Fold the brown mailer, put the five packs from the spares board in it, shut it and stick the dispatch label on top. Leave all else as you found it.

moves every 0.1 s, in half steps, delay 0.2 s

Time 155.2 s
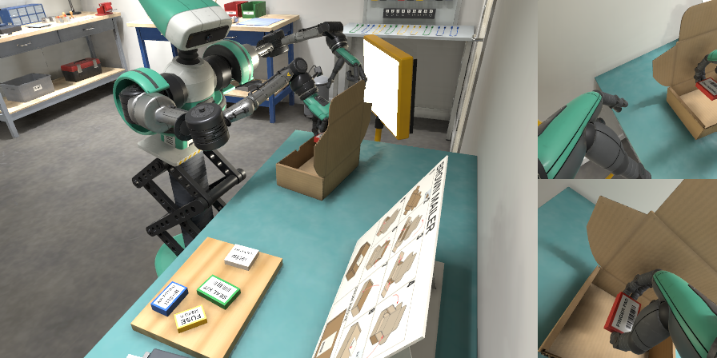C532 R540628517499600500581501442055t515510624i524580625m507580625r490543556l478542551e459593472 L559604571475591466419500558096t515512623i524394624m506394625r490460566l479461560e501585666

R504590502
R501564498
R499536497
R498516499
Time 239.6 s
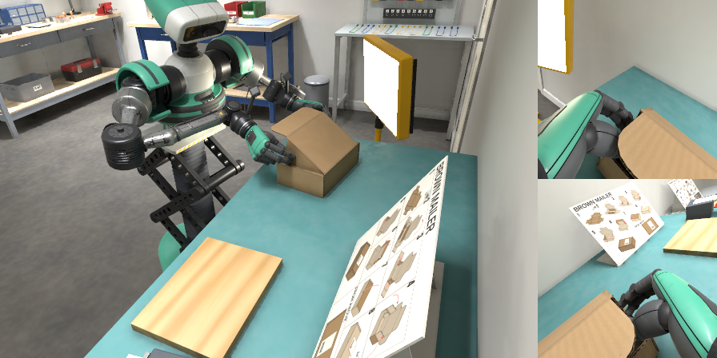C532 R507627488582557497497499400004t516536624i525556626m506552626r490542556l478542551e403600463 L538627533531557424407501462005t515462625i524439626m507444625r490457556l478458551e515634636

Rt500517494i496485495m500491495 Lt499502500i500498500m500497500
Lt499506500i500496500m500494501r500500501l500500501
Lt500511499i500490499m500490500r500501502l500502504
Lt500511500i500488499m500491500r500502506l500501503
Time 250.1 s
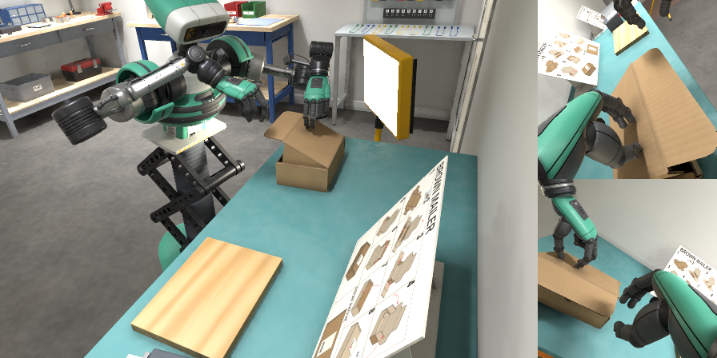C532 R483600502525597503590478462026t516526624i524566625m506567625r490540566l479539560e380581463 L527615525500600500520500598030t515475624i524430625m506430625r490460566l478461560e528608620

R508486534488498502500t500504500i500495500m500495500 L510484498i499501500
R513484540486500503500t500504500i500494500m500495500e557468498 L512484497
R515486541486500503500t500504500i500494500m500495500 L515484495
R517486542490500502500t500504500i500494500m500494500 L515484495t500501500
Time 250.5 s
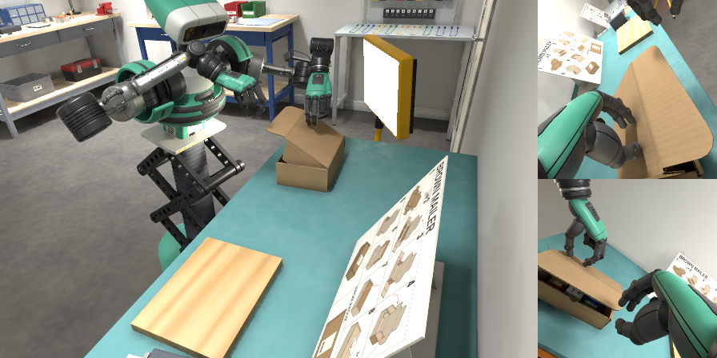C532 R484598507524597495591476465015t515531624i524560626m506561626r490540566l479539560e387578463 L529612525500600500519500598029t515475624i524431625m506430625r490460566l478461560e529607619

R518490545t500504500i500494500m500494500 L511488494
R523488544t500504500i500494500m500494500 L511486494
R524488547t500504500m500495499 L515486495
R527490555t500504500e562468518 L522482494
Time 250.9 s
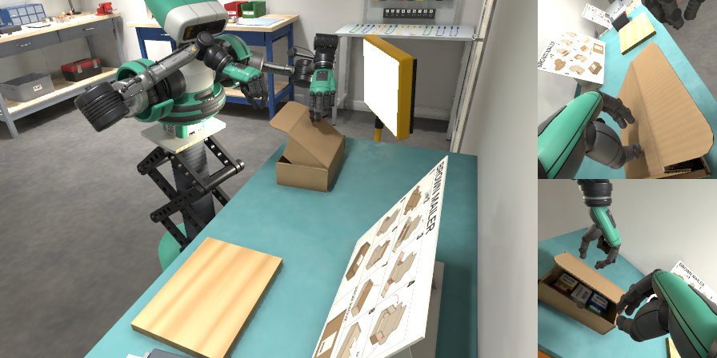C532 R488595515523597491591475466003t515535624i524553626m506553626r490540566l479539560e399573464 L531609524500600500519500598030t515476624i523431625m506430625r490460566l478461560e529604617

R530490563t500505500 L530484491498498499500
R529492564t500505500 L550502484487492501500
R527492559502500501500t500504499i499498499m500499500 L571526480474484504500
R523494553t502518493i497491496m500492496r500500498l500500498 L582552480470482505500
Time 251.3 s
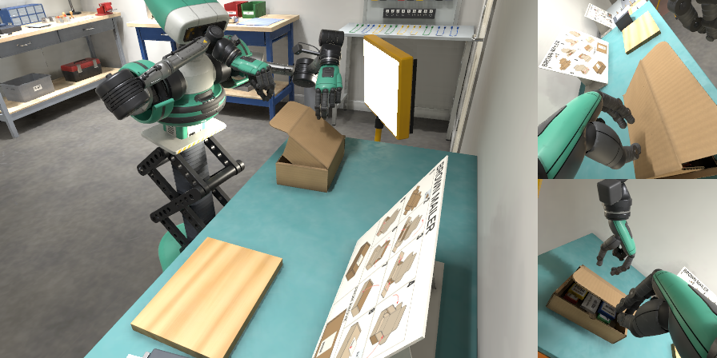C532 R494593528523597491591475466000t515540625i524550626m506551625r490540566l479539560e413566469 L540608521500600494515506599030t515476624i523431625m506430625r490460566l478461560e529603615

R522494546t502522490i497489495m499489494r500500497l501500497 L578564481473484502500
R516494535t502514494i498493497m499493496 L564582482485490500500
R512496523t501504498i499498499m500498499r500500497l501501497 L548594483494496500500
R506496511t500500499i499500500m501500501r500500497 L524582489
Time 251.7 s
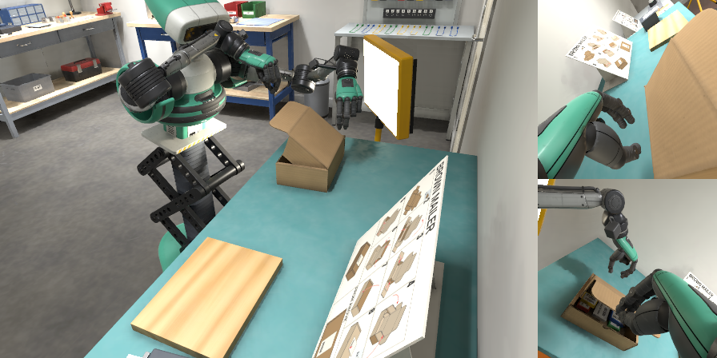C532 R498592536522597491591476466000t515544623i524549625m505548624r490540563l479539557e423563474 L553619517499598480506520598030t515476624i523431625m506430625r490460566l478461560e527612619

Rt500501499l500500498 L509556495
Rr500501498l500501498 L500526500
Rm500499499l500500499
Rr500501500
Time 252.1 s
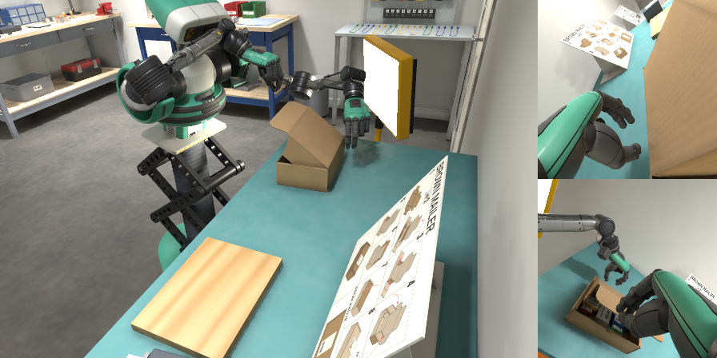C532 R499592538522597491591476466000t515541623i524550625m506549625r490540560l479540555e425562475 L556631516499598480506520598030t515476624i523431625m506430625r490460566l478461560e526617619

hold
Rl500500501
R500506500499500497500 L497500501t500495500i500505500m500504501
R500516500498500495500i499498499e495502496 L497502501
R500526500499500493500e494502498 Lt500495500i500505500m500505500
